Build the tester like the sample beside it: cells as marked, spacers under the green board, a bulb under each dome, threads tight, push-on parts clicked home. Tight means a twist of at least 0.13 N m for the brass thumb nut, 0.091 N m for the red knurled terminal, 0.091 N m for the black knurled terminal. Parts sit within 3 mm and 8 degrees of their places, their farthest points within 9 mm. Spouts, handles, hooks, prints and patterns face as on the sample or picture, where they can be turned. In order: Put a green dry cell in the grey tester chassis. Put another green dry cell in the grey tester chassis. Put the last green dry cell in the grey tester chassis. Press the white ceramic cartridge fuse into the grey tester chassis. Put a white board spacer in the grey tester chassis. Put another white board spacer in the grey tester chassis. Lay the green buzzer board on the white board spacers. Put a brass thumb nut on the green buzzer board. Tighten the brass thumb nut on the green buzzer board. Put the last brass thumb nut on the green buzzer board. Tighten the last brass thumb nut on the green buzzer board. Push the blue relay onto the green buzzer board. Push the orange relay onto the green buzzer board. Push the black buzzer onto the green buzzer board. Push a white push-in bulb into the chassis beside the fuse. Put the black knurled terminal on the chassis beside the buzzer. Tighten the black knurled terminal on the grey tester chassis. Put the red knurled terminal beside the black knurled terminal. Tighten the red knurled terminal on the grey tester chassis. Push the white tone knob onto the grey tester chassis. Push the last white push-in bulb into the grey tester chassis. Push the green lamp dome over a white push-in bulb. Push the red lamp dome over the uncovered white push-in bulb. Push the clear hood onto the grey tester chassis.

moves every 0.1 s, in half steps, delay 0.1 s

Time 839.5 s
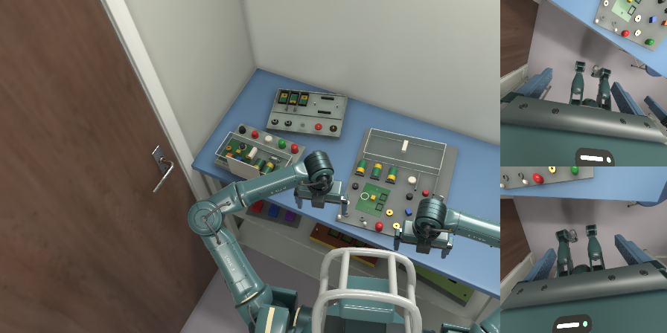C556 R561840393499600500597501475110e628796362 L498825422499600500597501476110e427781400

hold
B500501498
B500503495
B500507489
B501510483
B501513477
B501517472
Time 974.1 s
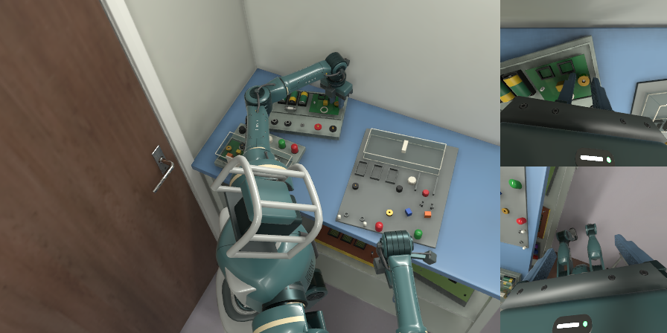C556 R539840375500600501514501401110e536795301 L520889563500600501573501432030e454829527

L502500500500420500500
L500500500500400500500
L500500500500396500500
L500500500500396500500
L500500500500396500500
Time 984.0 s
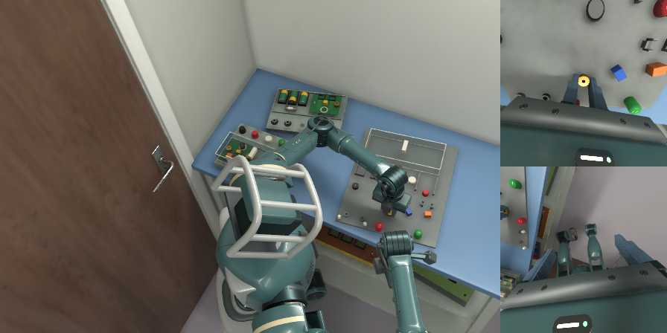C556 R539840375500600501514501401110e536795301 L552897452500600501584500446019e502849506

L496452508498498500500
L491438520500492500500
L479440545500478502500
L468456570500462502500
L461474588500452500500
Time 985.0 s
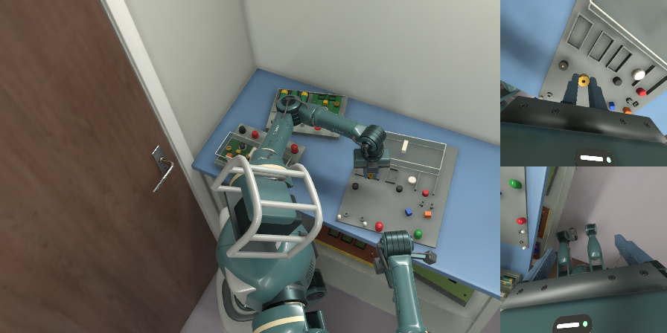C556 R539840375500600501514501401110e536795301 L539881482500600500600500498019e477838523

L454500600500446502500
L454500600500448500500
L456500600502448500500
L454498600502446500500
L454498600502446500500
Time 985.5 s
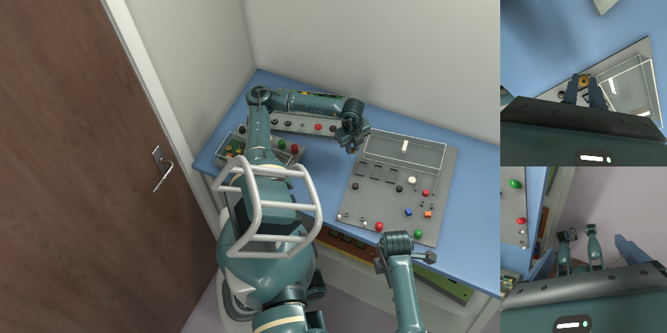C556 R539840375500600501514501401110e536795301 L527881508500600500589500546019e454828527

L454500598500446500500
L454500598500446500500
L454500600500448500500
L456500598500448500500e474488495
L456500598502446500500
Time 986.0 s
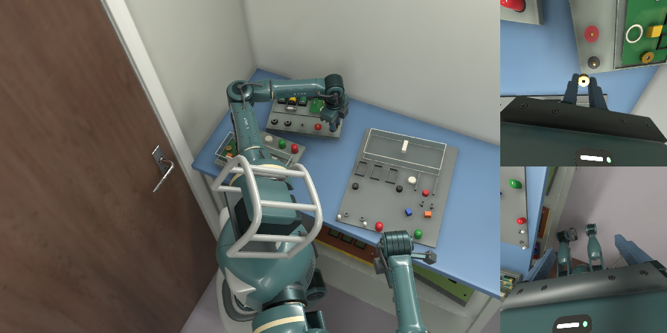C556 R539840375500600501514501401110e536795301 L514881535500600500555500583019e440818525

L454500600502448500500
L454500598502450500500
L459502588500458500500
L466506576500470500500
L475508553502486500500
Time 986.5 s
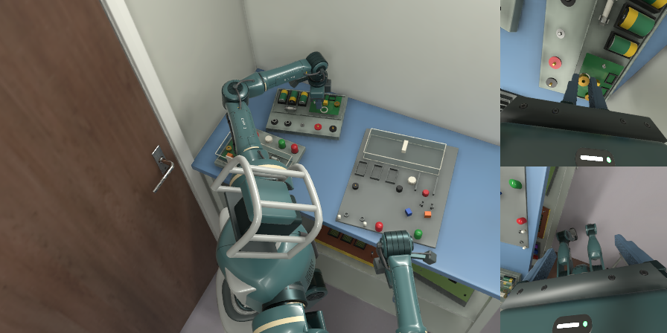C556 R539840375500600501514501401110e536795301 L502881561500600500512500599019e437817524

L486508531502496500500
L493504514
hold
hold
hold
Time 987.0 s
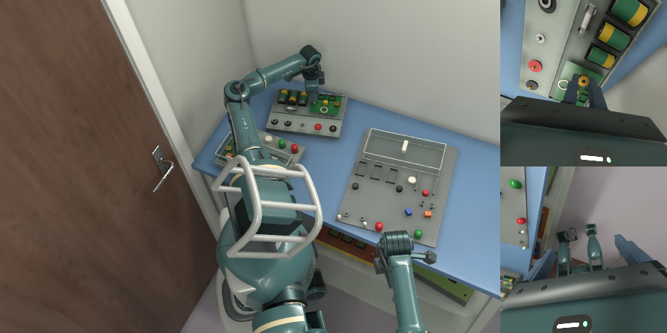C556 R539840375500600501514501401110e536795301 L499883569500600500505500600019e439818525

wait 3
L504508500500500502500
L506516500
L504522500
L500522500
L500518500
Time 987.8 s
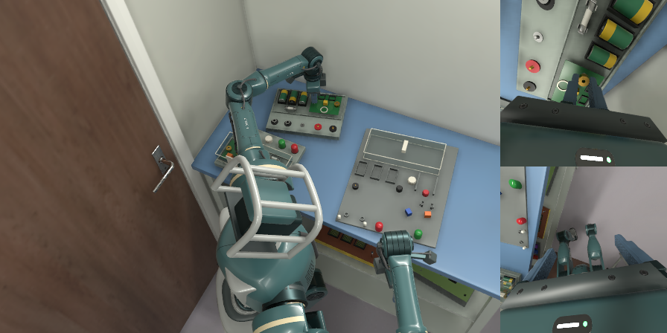C556 R539840375500600501514501401110e536795301 L499886569499600500505500600019e440819525

L500514500
L500508500
hold
hold
hold
L500504500500540500500
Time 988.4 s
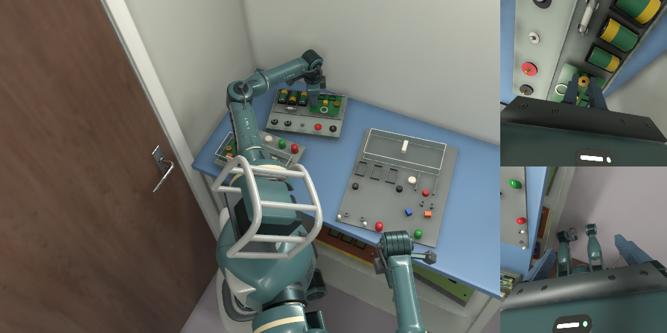C556 R539840375500600501514501401110e536795301 L499888569499600500505500600019e440819525

L500504500500582500500
L500504500500600500500
L502504500500600502500
L502504500500602502500
L500504500500602500500
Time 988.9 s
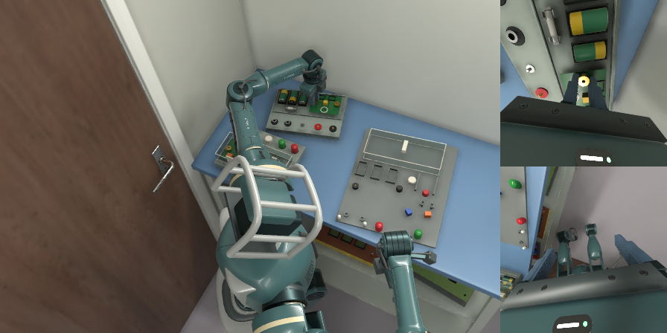C556 R539840375500600501514501401110e536795301 L499888569499600501565500576019e441819525

L500504500500600500500
L500502500500600502500
L502502500500602502500
L502502500500602502500
L502502500500602502500
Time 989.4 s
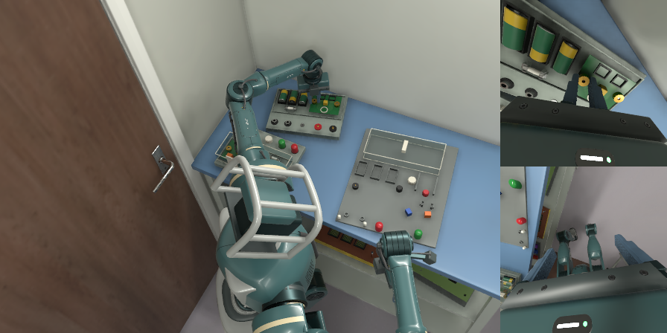C556 R539840375500600501514501401110e536796301 L499888569499600501600501494019e440819525

L500502500500594502500e500508502
L500502500500560502500
hold
hold
hold
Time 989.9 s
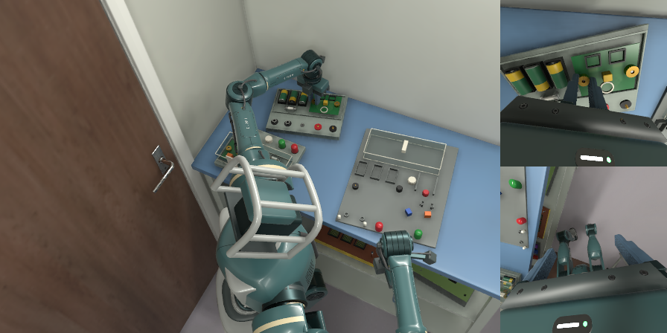C556 R539840375500600501514501401110e536795301 L499888569500600501577501436019e440819525

L502502500500500500510
hold
hold
hold
L498500500502478502500
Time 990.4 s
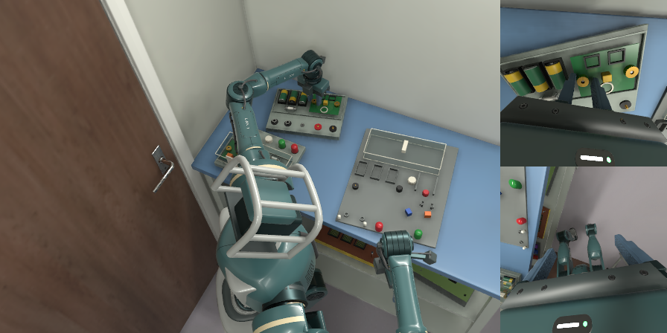C556 R539840375500600501514501401110e536795301 L500889569500600501577501436029e440819525

L500500500500436500500
L500500500500408500500
L500500500500398500500
L500500500500398500500
L500500500500398500500
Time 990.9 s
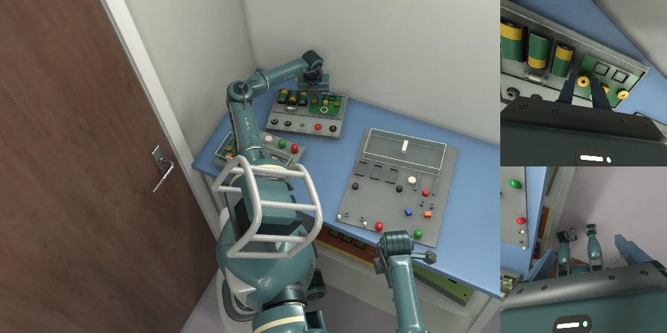C556 R539840375500600501514501401110e536795301 L499889569499600501600501498029e440819525

L500500500500396500500
L500500500500398500500
L500500500500398500500
L500500500500396500500
L500500500500396500500
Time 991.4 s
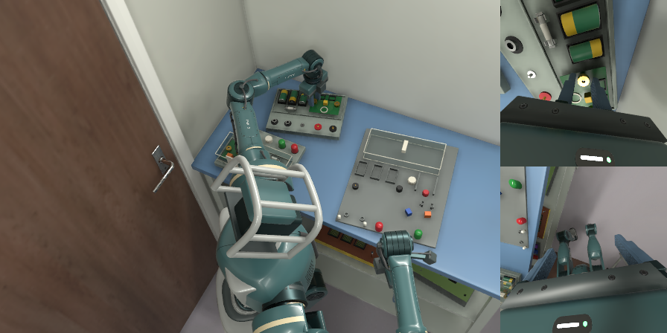C556 R539840375500600501514501401110e536795301 L499889569498600500559501581029e441819525

L500500500500398500500
L500500500502398500500
L500498500502398500500e494504500
L500498500500420500500
L500500500500460500500
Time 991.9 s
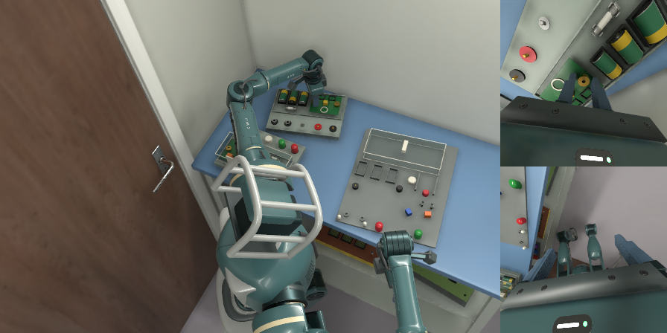C556 R539840375500600501514501401110e536795301 L499889569499600500471500596029e441819525

hold
L500500500
hold
L500500500500500500485
hold
hold
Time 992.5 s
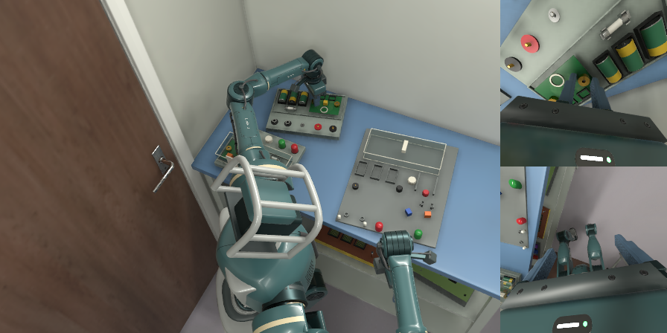C556 R539840375500600501514501401110e536795301 L499889569498600500461499592023e441820525

hold
L500500500500522500500
L500500500500562500500
L500500500500590500500
L500500500498600500500
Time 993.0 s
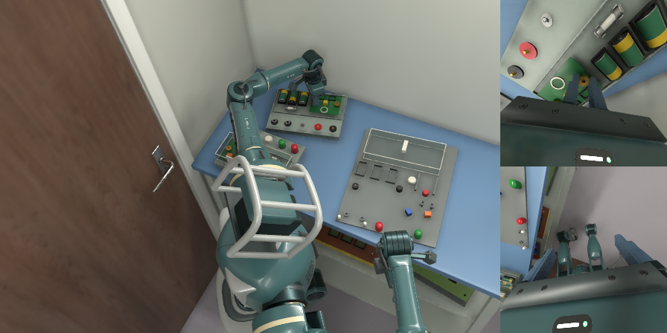C556 R539840375500600501514501401110e536795301 L499889569498600500481499598018e441819525

L500500500498600500500
L500500500500600500500
L500500500500600500500
L500500500500600500500
L500500500500600500500
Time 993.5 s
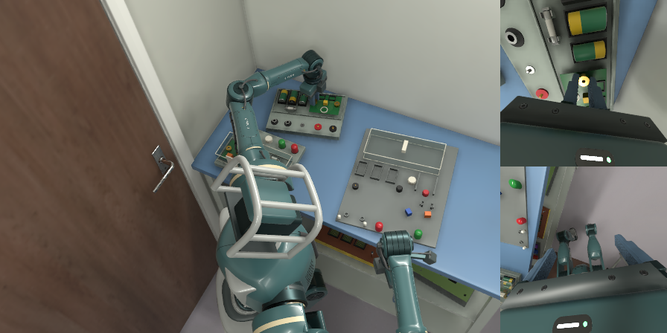C556 R539840375500600501514501401110e536795301 L499889569499600501567500575018e440819525

L500500500500600500500
L500500500500600502500
L500500502500600502500
L502500502500600502500
L502500502500600502500
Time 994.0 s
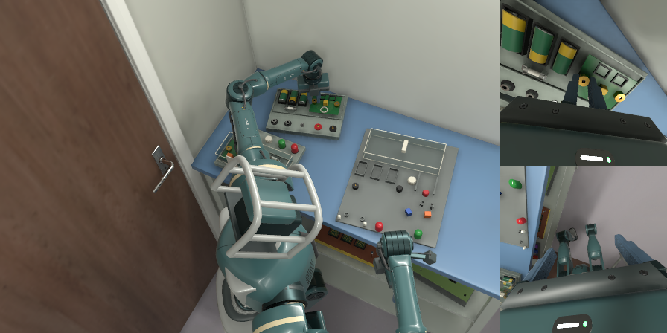C556 R539840375500600501514501401110e536795301 L499889569499600501600501491018e440819525

L502500502500578500500
L502500500500538500500
hold
hold
L502500500500500500511
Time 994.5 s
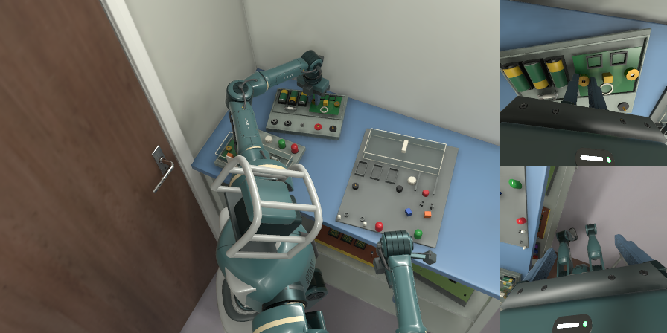C556 R539840375500600501514501401110e536795301 L499889569499600501581501441018e440818525

hold
hold
hold
L500500500500492500500
L500500500500458500500e496506500
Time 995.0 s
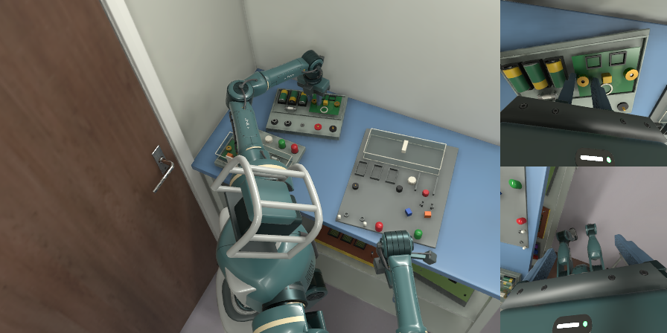C556 R539840375500600501514501401110e536795301 L499889569499600501581501441029e440819525

L500500500500422500500
L500500500500404500500
L500500500500400500500
L500500500500400500500
L500500500500400500500
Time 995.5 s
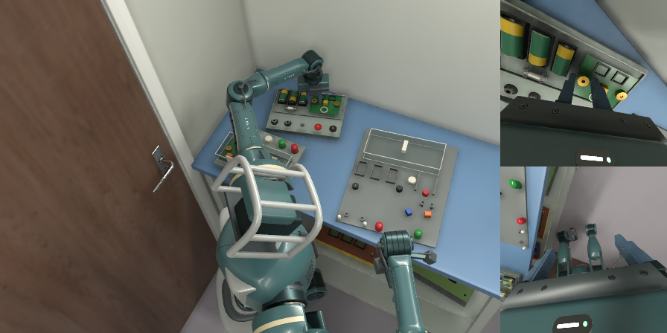C556 R539840375500600501514501401110e536795301 L499889569499600501600501503029e440819525

L500500500500398500500
L500500500500400500500
L500500500500400500500
L500500500500400500500
L500500500500400500500
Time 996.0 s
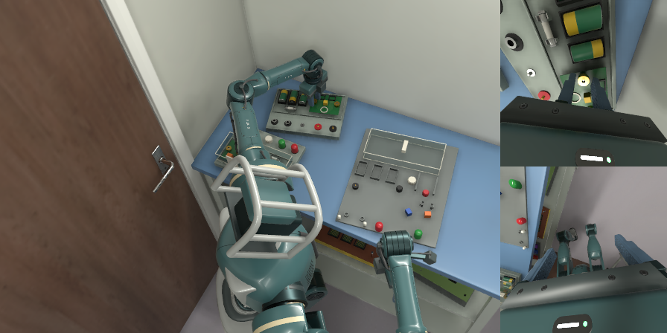C556 R539840375500600501514501401110e536795301 L499889569498600500557501582029e441819525

L500500500500400500500
L500500500500400500500
L500500500502408500500e496502500
L500500500502442500500
L500500500500478500500
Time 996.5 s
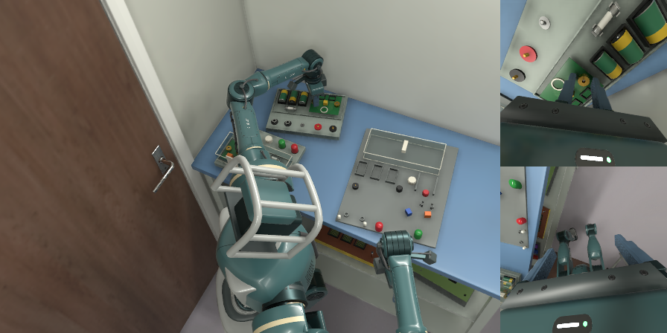C556 R539840375500600501514501401110e536795301 L499889569499600500470500596029e441819525

hold
hold
L500500500500500500485
hold
hold
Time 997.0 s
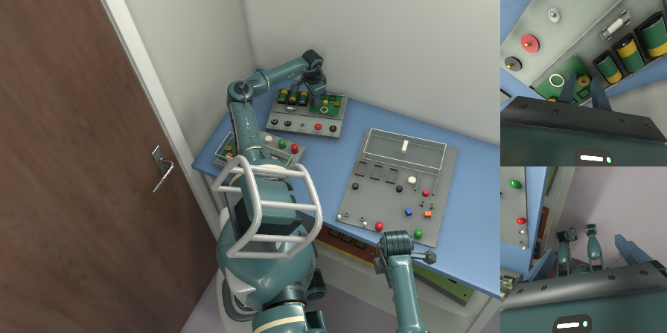C556 R539840375500600501514501401110e536795301 L499889569499600500461500592024e441819525

hold
L500500500500508500500
L500500500500542500500
L500500500500578500500
L500500500500596500500
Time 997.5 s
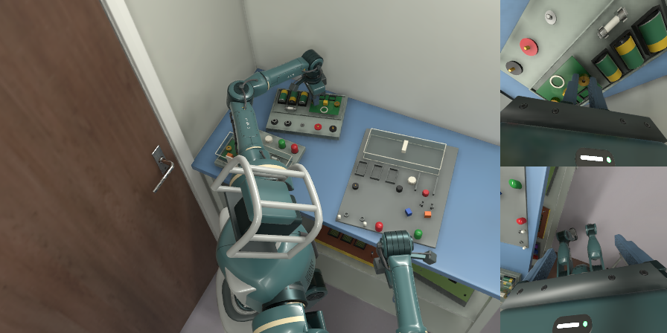C556 R539840375500600501514501401110e536795301 L499889569499600500473500596019e441819525

L500500500500600500500
L500500500500600500500
L500500500500598500500
L500500500500600500500
L500500500500600500500
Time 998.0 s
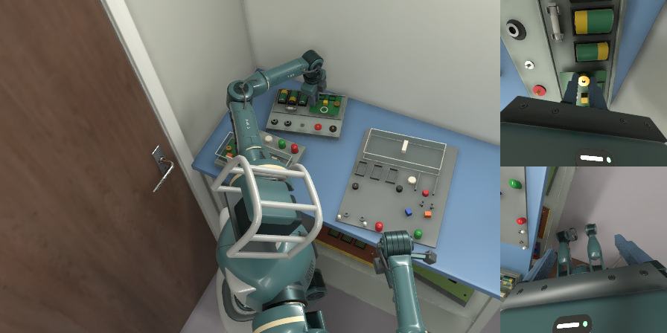C556 R539840375500600501514501401110e536795301 L499889569499600500559500581019e441819525

L500500502500600500500
L500500502500600500500
L500500502500600500500e498508502
L500500502500600502500
L502500502500600502500
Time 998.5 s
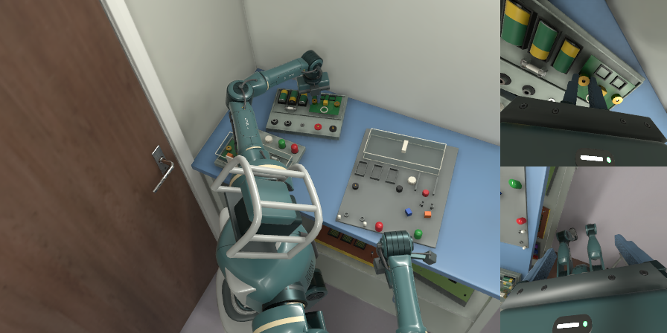C556 R539840375500600501514501401110e536795301 L499889569499600501600501501019e440819525

L502500502500594500500
L502500502500558500500
L502498502500522500500
hold
hold
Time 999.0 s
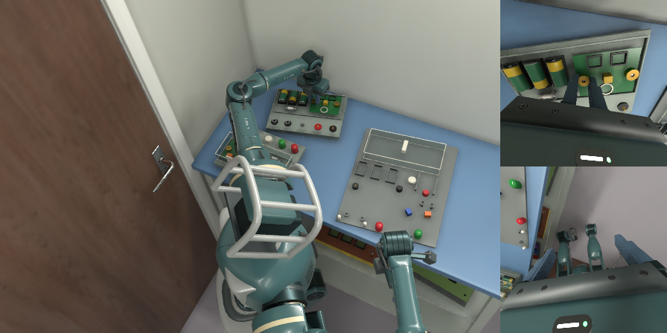C556 R539840375500600501514501401110e536795301 L499889569499600500581501441019e440819525

L500500500500500500500
hold
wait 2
L500500500500500500510
hold
hold
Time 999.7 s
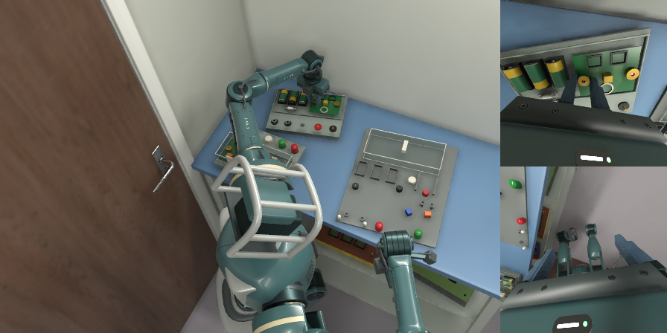C556 R539840375500600501514501401110e536795301 L499889569499600500580501440029e440819525

hold
L500500500500496500500
L502500500502464500500
L502500502502426500500
L502498500500406500500
L500500500500400500500
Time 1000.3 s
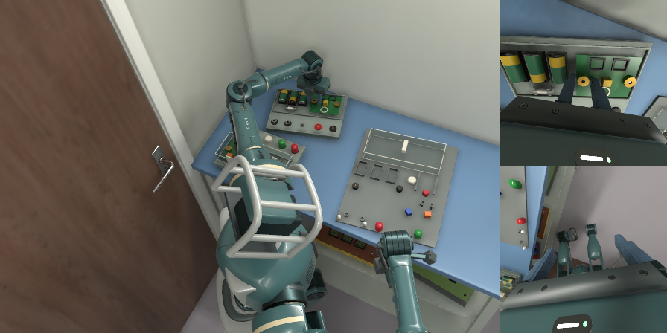C556 R539840375500600501514501401110e536795301 L499889569499600501593501464029e440819525

L500500500500398500500
L500500500500398500500
L500500500500400500500
L500500500500400500500
L500500500500400500500
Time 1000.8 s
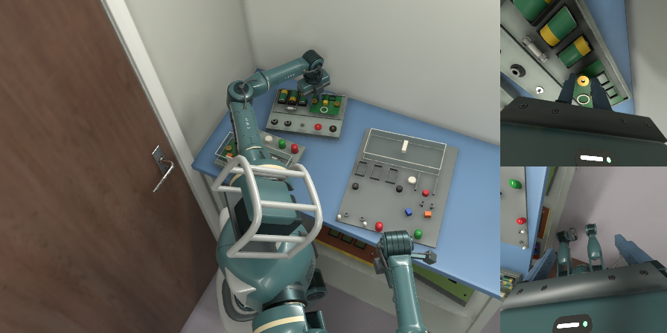C556 R539840375500600501514501401110e536795301 L499889569498600501585501553029e441819525

L500500500500398500500
L500500500500400500500
L500500500500400500500
L500500500502398500500
L500500500502402500500
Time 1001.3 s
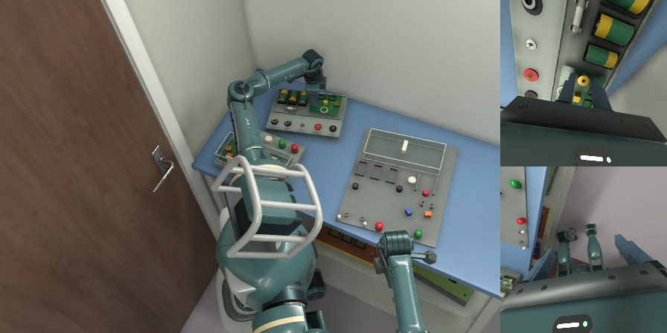C556 R539840375500600501514501401110e536795301 L499889569498600499508501600029e441819525

L500500498500434498500
L500500500500472498500e494504500
L500500500500494500500
hold
L500500500500500500485
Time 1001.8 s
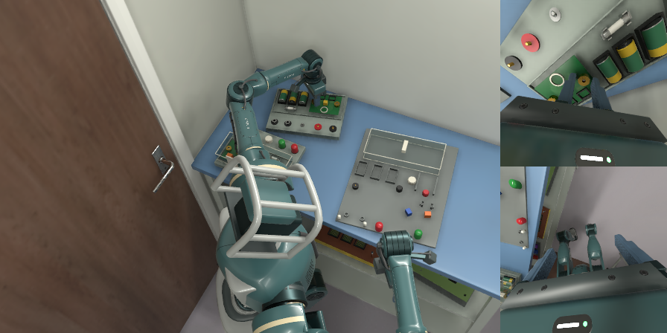C556 R539840375500600501514501401110e536795301 L499889569499600500460500592029e441819525

hold
L498500500
hold
L500500498500504502500
L500500498500534502500
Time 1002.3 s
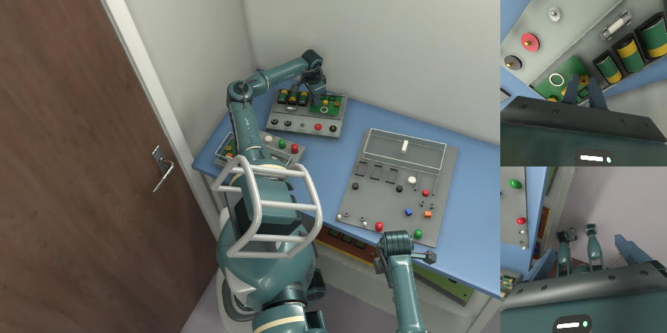C556 R539840375500600501514501401110e536795301 L499889569499600500460500592019e440819525

L500500498500574500500
L500500500500594500500
L498500500500600500500
L498500500500600500500
L500500500500600500500
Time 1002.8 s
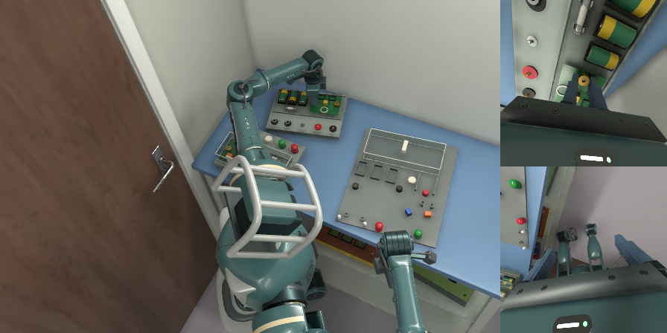C556 R539840375500600501514501401110e536795301 L499889569499600500522500598019e441819525

L500500500500600500500
L500500502500600500500
L500500502500600502500
L500500502500600502500
L500500502500600500500
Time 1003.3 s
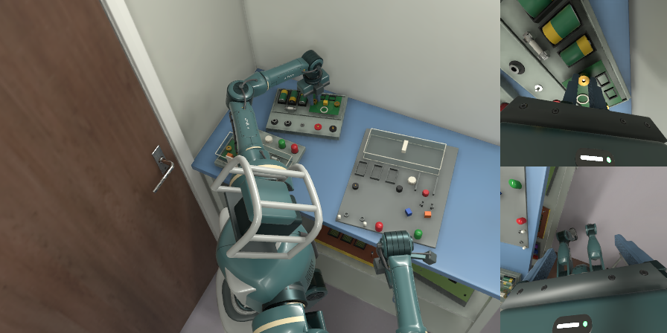C556 R539840375500600501514501401110e536795301 L499889569499600501591501541019e440819525

L500500502500600500500
L502500502500600500500
L502500502500598500500
L502500502500568500500e500508502
hold
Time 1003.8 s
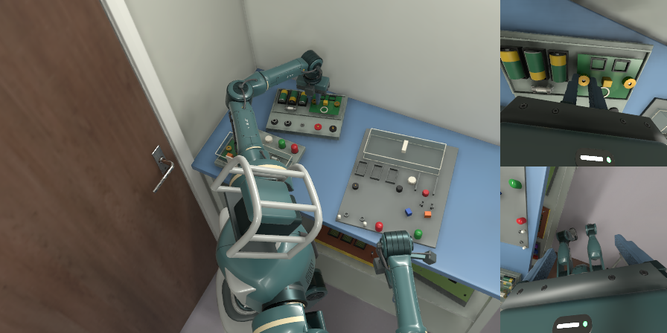C556 R539840375500600501514501401110e536795301 L499889569499600500588501452019e440818525

L502500502502504500500
L502500502502500500500
L502500502502500500510
hold
hold
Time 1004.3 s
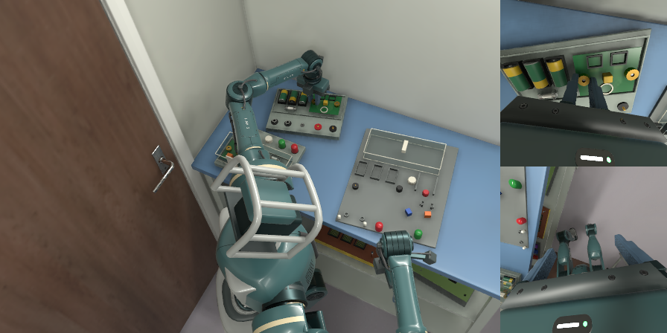C556 R539840375500600501514501401110e536795301 L499889569499600501581501442025e440819525

hold
L502500500500496500500
L500500500500466500500
L500500500500428500500
L500500500500406500500
